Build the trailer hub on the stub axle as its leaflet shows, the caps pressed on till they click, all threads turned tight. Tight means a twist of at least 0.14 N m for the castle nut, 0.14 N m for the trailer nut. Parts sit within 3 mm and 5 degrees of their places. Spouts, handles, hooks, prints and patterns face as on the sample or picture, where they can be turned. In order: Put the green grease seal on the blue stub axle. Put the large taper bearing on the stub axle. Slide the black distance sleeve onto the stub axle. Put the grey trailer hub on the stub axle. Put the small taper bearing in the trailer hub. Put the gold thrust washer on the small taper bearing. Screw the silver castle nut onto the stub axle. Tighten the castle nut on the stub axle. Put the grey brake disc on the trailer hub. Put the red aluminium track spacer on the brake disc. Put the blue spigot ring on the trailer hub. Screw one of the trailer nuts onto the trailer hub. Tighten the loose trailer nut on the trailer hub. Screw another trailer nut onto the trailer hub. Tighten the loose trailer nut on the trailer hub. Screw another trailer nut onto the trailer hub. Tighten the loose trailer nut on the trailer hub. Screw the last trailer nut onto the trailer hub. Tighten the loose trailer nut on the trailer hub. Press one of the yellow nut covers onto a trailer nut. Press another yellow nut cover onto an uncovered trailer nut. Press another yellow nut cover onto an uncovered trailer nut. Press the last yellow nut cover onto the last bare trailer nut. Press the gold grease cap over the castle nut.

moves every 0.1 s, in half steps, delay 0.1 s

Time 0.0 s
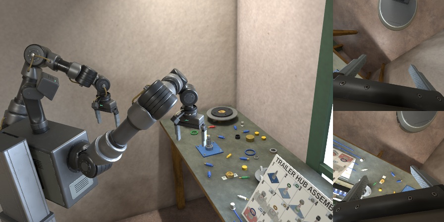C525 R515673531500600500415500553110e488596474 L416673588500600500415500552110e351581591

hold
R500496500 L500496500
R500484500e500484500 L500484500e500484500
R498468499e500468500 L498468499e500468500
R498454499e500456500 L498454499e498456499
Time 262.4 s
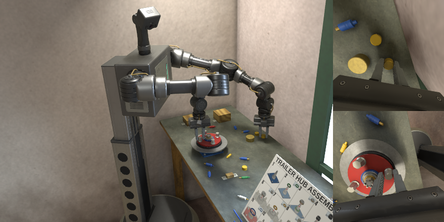C525 R531722620500600500401500485025e549625570 L623737640501600501595500468024e579644673

R515452486 L419442485e516464569
R532462469500498500514 L398450480499502502500e514458552
R557484445 L385460478e511454533
R575506428 L381464477e507448518
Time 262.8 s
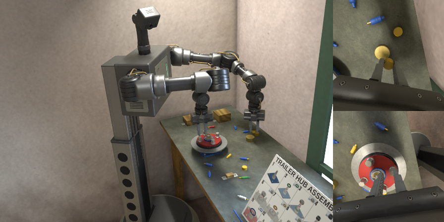C525 R535713616500600500401500484025e549618565 L606726637501600500594499467024e583636687

R586524420 L379468478e506452499
R588532418 L382468478e503454482
R589534419 L381466480500502503500e501458471
R589532419 L382464478e500464460
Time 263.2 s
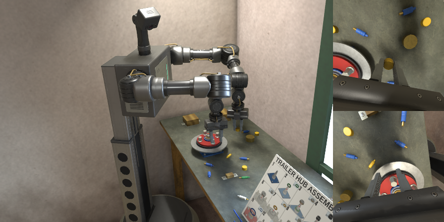C525 R553718600499600500401499484039e548619549 L583719633501600500594499467024e584626688

R589536419 L384476479e495466449
R589534419501498498500 L394484479e491472438
R584542423 L419502485
R579546429 L447516491
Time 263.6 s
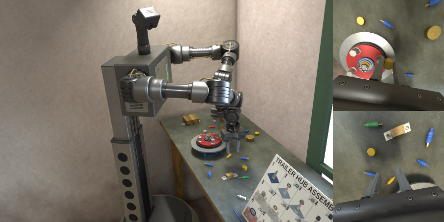C525 R571726583499600500401499483039e545622540 L560714628501600500594499466024e583618679

R557548450 L478516496
R533546472e502530511 L493508500
R514530491e500516510
L497500500
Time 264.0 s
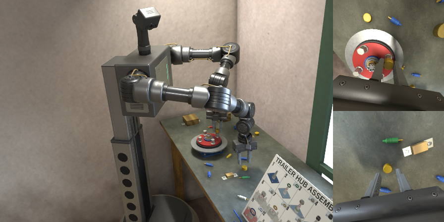C525 R581735574499600500401499483039e545629540 L556717628500600500594500466024e583621675

hold
hold
hold
R500516500 L502502501
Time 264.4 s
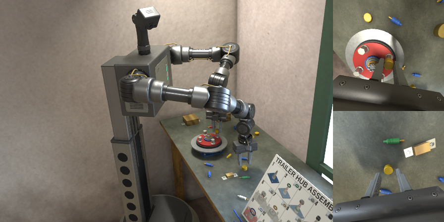C525 R582736574500600500401500483039e545629540 L555717628500600500594500466024e583621675

R500532497 L503506502
R497536498 L502516501
R498526499 L500524500
R500516500 L500524500
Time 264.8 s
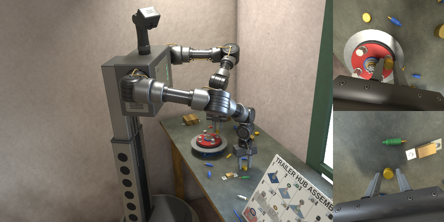C525 R582741573500600500401500483039e545633541 L556719628500600500594500466024e583622675

L499520502
L500512500
L500512500
L500516500
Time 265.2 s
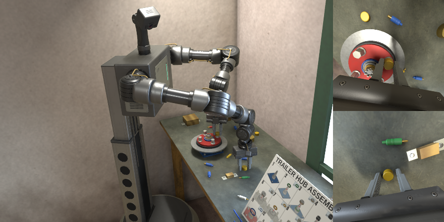C525 R582743573500600500401500483039e545635542 L556722628500600500594500466024e582625675

L500518500
L500518500
hold
hold
